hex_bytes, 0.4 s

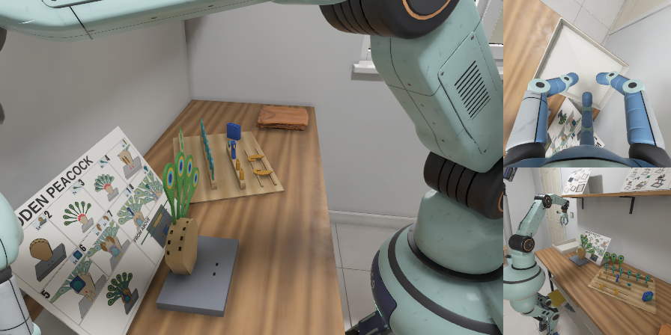R -211 251 110, -8 94 -34, -99 -5 10, 32, tips 0 -24 147, 21 12 147, -20 12 147. Base. Camera 595, 1 52 85, 100 -2 0

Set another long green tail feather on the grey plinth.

3378535F97EF7BA775C6A800800800800800800800800800800800800
